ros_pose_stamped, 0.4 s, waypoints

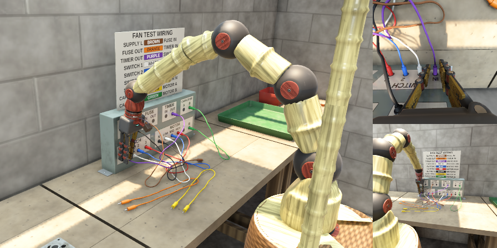R 732 53 77, 18 0 -98, -3 100 0, 26. Base. Camera -177 928 681, 55 -76 -35, -80 -60 4
pose: {position: {x: 0.7322, y: 0.0527, z: 0.0774}, orientation: {x: -0.015, y: 0.996, z: 0.000, w: 0.091}}
gripper: {position: 0.0258}
base: {forward: 0.0000, left: 0.0000, turn_left: 0.000}

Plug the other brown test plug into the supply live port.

pose: {position: {x: 0.7055, y: 0.0419, z: 0.2012}, orientation: {x: 0.160, y: 0.986, z: -0.007, w: 0.041}}
base: {forward: -0.0001, left: 0.0000, turn_left: 0.000}
